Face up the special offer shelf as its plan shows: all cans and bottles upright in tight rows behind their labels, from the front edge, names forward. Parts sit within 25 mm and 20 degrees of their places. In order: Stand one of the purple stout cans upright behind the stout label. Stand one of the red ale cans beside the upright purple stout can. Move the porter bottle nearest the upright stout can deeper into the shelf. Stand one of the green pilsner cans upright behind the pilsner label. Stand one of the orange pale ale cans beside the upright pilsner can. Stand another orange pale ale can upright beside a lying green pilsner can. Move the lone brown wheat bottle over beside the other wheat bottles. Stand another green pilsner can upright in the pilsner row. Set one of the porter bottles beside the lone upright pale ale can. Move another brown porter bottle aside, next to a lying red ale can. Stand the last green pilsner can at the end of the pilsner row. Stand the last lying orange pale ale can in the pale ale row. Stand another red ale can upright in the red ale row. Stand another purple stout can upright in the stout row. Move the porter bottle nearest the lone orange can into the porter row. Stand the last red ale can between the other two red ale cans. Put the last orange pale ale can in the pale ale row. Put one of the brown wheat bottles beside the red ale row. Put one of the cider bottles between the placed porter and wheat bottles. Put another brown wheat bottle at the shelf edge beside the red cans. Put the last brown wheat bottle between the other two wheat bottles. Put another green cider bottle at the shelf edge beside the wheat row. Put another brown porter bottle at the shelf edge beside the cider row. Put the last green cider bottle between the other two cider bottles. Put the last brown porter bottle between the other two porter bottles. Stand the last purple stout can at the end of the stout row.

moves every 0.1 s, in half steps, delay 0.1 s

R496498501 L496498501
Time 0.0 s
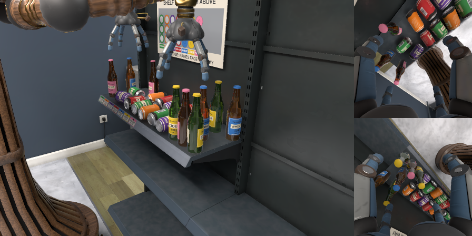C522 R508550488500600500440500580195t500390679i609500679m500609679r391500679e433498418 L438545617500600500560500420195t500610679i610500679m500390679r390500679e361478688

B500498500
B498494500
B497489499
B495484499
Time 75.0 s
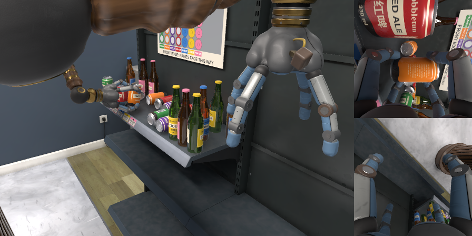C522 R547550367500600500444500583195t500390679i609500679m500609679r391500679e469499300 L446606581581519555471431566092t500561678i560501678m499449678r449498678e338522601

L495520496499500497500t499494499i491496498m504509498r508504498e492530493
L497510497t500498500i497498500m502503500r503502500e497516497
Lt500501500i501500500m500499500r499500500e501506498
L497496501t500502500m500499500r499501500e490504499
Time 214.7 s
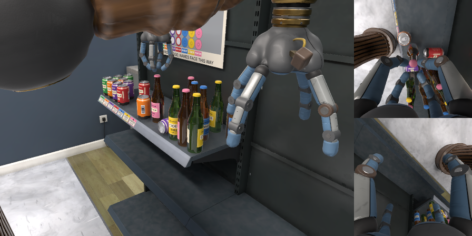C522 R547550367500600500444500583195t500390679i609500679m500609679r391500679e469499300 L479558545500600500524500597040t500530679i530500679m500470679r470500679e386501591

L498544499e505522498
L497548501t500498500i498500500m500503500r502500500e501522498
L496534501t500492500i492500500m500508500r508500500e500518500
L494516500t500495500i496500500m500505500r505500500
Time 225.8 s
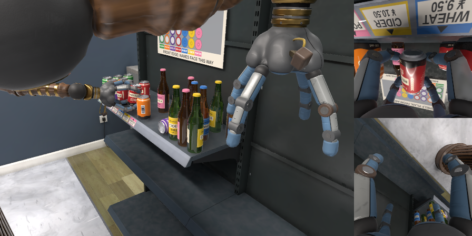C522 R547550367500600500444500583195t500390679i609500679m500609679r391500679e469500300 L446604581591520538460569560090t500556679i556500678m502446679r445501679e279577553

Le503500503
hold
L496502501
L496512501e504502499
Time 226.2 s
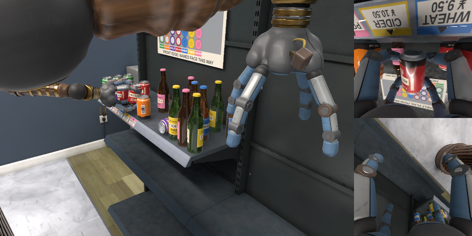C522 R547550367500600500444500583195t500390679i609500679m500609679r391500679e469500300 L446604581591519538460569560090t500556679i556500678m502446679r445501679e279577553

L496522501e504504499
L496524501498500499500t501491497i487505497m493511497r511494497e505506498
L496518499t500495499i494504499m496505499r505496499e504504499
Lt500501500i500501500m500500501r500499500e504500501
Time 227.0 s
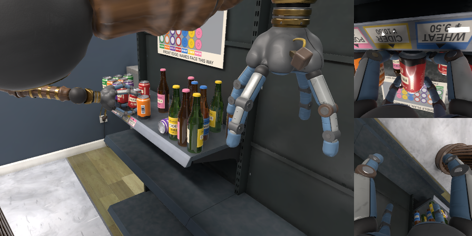C522 R547550367500600500444500583195t500390679i609500679m500609679r391500679e469500300 L446610581591520537460569560093t500557679i559499679m504445679r444502679e280577554

Lt500502500m499498500
Lt500501500i500501500m500500499r501500500
L495500502t500507500i506501500m499494500r495500500
L495498502t500508500i508501500m498494500r495499500e502496507
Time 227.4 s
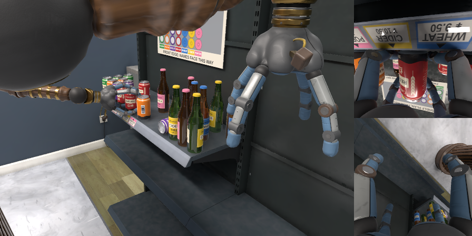C522 R547550367500600500444500583195t500390679i609500679m500609679r391500679e469500300 L446609581591520537460569560096t500558679i560500679m503442679r442501679e280577554

L495494502497500501500t500508499i509501500e505474534
L496492501495500509500r497499500e512448563
L496488501492498518500t500500499m499499500e523424586
L497486501489500526500t500497500i499500500e538400604
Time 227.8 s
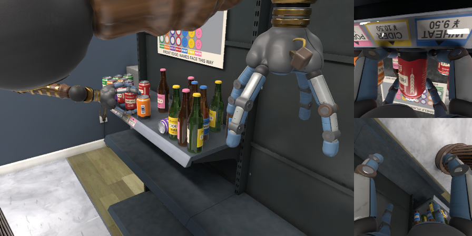C522 R547550367500600500444500583195t500390679i609500679m500609679r391500679e469500300 L446609581590523537458569559110t500567678i568500679m501437679r437501679e281571561

L498486499487500531500t500497501i496499500e550390606
L496486499485500537500i495499500e563378604
L496486499484500539500e578364599
L498484499484500539500
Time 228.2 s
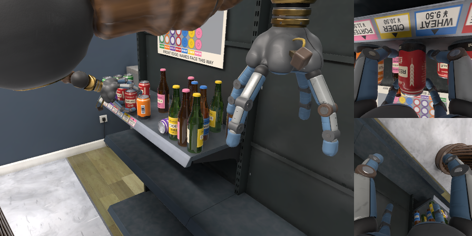C522 R547550367500600500444500583195t500390679i609500679m500609679r391500679e469500300 L445607581582547534442563552108t500564679i566500679m500437679r436500679e290547583

L498484499484500541500
L498486499484500541500
L500484500484502541500
Re505500504 L497484501483500543500t500494500i495500500m500505500r505500500e616340525
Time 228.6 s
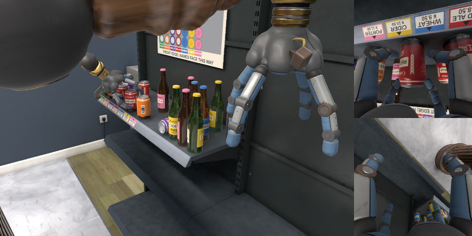C522 R547550367500600500444500583195t500390679i609500679m500609679r391500679e469500300 L445605581564572527425549545108t500564679i564500679m500437679r436500679e310516599

L497484501482500540500t500489500i489500500m500511500r511500500e614352508
L499486502483498538500t500488500i488500500m500512500r512500500e603380495
L501486503482494540500t500493500i489500500m500511500r511500500e589432493
L501484503482488540500t500496499i495500499m500505499r505500499e578466493
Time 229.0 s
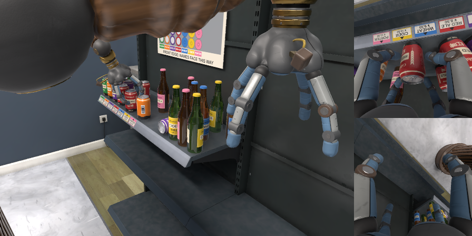C522 R547550367500600500444500583195t500390679i609500679m500609679r391500679e469500300 L444603580539591517413530539089t500554679i555500679m500445679r445500679e332487601

L499488502481480536500t500497500i498500500m500502500r502500500e572484493
L497490501483472532500t500498500i498500500m500502500r502500500
L497492501483460526500t500495499i493500499m500508499r507500499
L497494501485446520500t500499500i498500500m500501500r502500500e537510498
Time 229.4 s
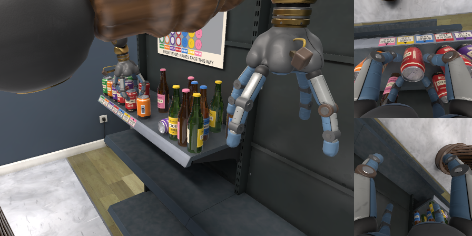C522 R547550367500600500444500583195t500390679i609500679m500609679r391500679e469500300 L443600580511599507403510523079t500549679i550500678m500450679r450500678e346481600

L497496501490438511500e528506497
L497498501494434504500i502500501
L497500501497428501500e513502498
L497500501500422500500
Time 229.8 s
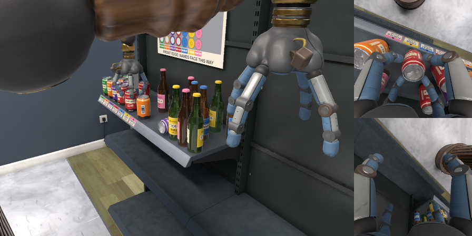C522 R547550367500600500444500583195t500390679i609500679m500609679r391500679e469500300 L443600580500600500403500477076t500548679i547500678m500452678r453500678e351482600

L497498503500436500500e510494497
L495500502500456500500
L497498501500476500500
hold
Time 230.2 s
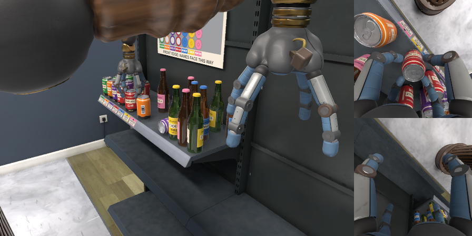C522 R547550367500600500444500583195t500390679i609500679m500609679r391500679e469500300 L443600580500600500425500434077t500548679i548500679m500452678r452500678e352480599

L496500501501498498500
L496500501
hold
Lt500498500i498500500m500501500r501500500
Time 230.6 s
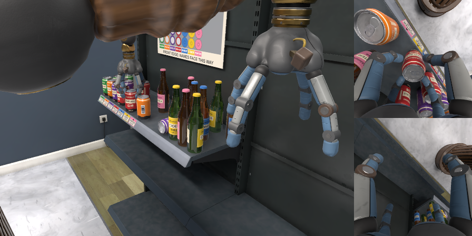C522 R547550367500600500444500583195t500390679i609500679m500609679r391500679e469500300 L443600580500600500428500431077t500548679i548500679m500452678r452500678e352480599

L494500498
L491500497t500491497i487500496m500513496r512500496
Lt500497500i497500500m500503500r502500500
Lt500497501i497500501m500503501r502500501
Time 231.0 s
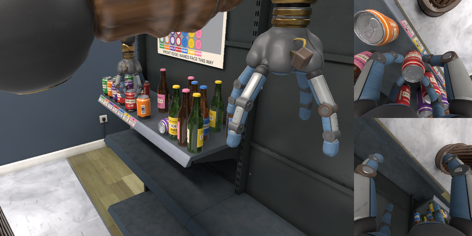C522 R547550367500600500444500583195t500390679i609500679m500609679r391500679e469500300 L442600579500600501428501431071t500545678i544500678m500455678r455500678e352480599

L496498499t500499501i503500501m500496502r495500502
Lt500496500m500497501
Lt500495500i502500500
hold
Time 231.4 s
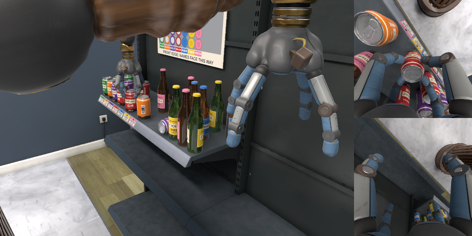C522 R547550367500600500444500583195t500390679i609500679m500609679r391500679e469500300 L442600579500600501428501431066t500540679i544500679m500455679r454500679e351480599

Lt500495498i492500497m500509497r509500497
Lt500485493i475500490m500526490r526500490
Lt500475487i462500481m500539481r538500482
L497498501t500473485i462500480m500541479r536500481
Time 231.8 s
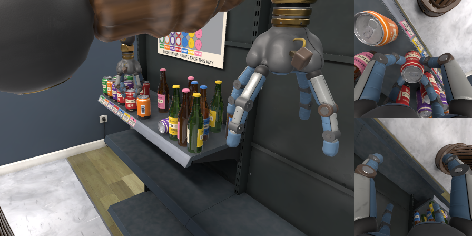C522 R547550367500600500444500583195t500390679i609500679m500609679r391500679e469500300 L442600579500600500428500431060t500537678i540500677m500457678r460501677e351480599

L497482501i463500481
L497462501i464500481
L499450510500508500500t500474486m501540479e493472495
L500448523498518499500e493476495
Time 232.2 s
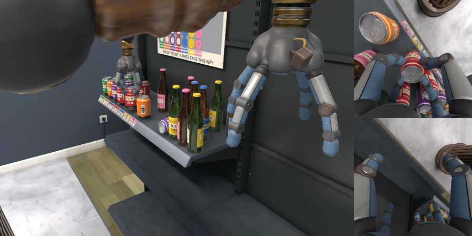C522 R547550367500600500444500583195t500390679i609500679m500609679r391500679e469500300 L442595580500600500427501432059t500537677i539500677m499458678r461501676e350478599

L508464549500536500500
L514486575500552500500
L514498589500562500500e490570516
L510500594500564500500e485594518
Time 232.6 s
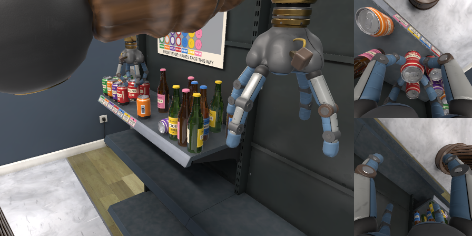C522 R547550366500600500444500583195t500390679i609500679m500609679r391500679e469500300 L445589592500600500409500458059t500536677i539500677m500458678r461500676e348477599

L495502589500562500500e485572512
L474502580503560499500e481538506
L469512559503548499500e480524504
L476530534503528499500e495524502
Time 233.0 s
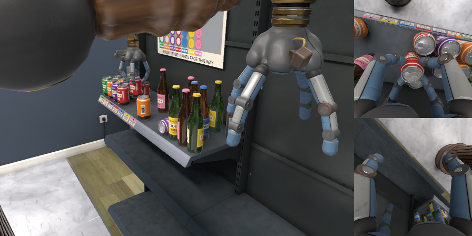C522 R547550367500600500444500583195t500390679i609500679m500609679r391500679e469500300 L443590611500600499400500504059t500536677i539500677m500458678r461500676e343492602

L487540514503514499500e506526502
L496540505e510528501
L497526501e513516500
Re505496504 L497510497t500476487i465500482m501538480r534501483
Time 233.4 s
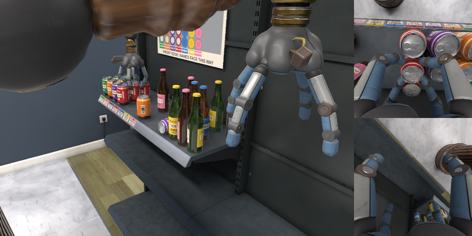C522 R547550367500600500444500583195t500390679i609500679m500609679r391500679e469500300 L441599615500600500401500514059t500537677i539500677m500458678r461500676e341497602

L497498497t500488495i482500493m501520493r517500493
L496498499t500501500i499500500m500500501r500500501
Li501500500m500499500r499500500
Lt500501500i501500500m500499500r499500500
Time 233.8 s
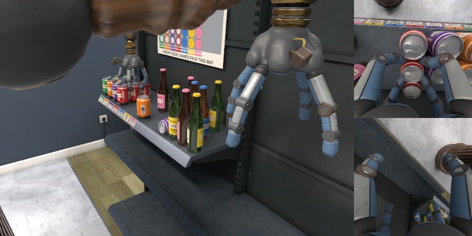C522 R547550367500600500444500583195t500390679i609500679m500609679r391500679e469499300 L441600614500600500401500514062t500539678i540501678m500457679r459501677e341497602

Lt500501499i501500499m500499499r499500499
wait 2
Li500499500
Lm500501500
Lt500499500
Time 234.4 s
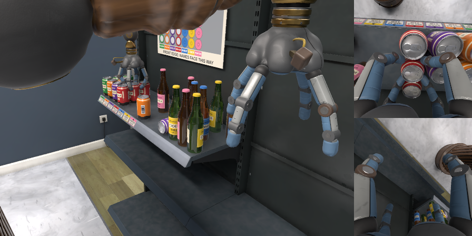C522 R547550367500600500444500583195t500390679i609500679m500609679r391500679e469499300 L441600614500600500401500514066t500541677i542500677m500455678r458501677e341497602

hold
Lm500501500
hold
Rt500506500i494500500m500494500r506500500 L498476499t500501500i502500500m500499500r498500500
Rt500512500i489500500m500489500r511500500 L498440499
Rt500511500i489500500m500489500r511500500 L503416486500498500500t500501500i501500500r499500500
Rt500509500i489500500m500489500r511500500 L507412467500496500500t500504501i501500501m500498501r499499501e510452495
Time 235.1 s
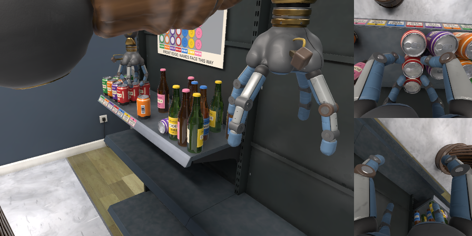C522 R547550367500600500444500583187t500397679i603500679m500603679r397500679e469499300 L441593614501600500401501514066t500541678i544500677m500456678r456501677e340494602

Rt500506500i489500500m500489500r511500500 L518436436499492502500t500505501i502500501r498499502e525460494
Rt500505500i489500500m500489500r511500500 L529472409499490502500e538478494
Rt500505500i489500500m500489500r511500500 L537498388498488499500i502500501m500499500r498500501e551490494
Rt500507500i489500500m500489500r511500500 L541502376498484499500t500502500i502500501e562492492
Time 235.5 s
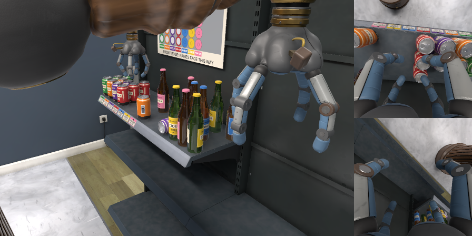C522 R547550366500600500444500583163t500407679i589500679m500589679r411500679e469499300 L446580601500600500400500508072t500546678i545500678m500454679r454500678e344486601

Rt500508500i489500500m500489500r511500500 L541502368500484500500e572494489
Rt500508500i489500500m500489500r511500500 L541504368500484500500e577500486
Rt500508500i489500500m500489500r511500500 L537514381498486499500e575508486
Rt500509500i489500500m500489500r511500500 L530530400498490499500e570522486
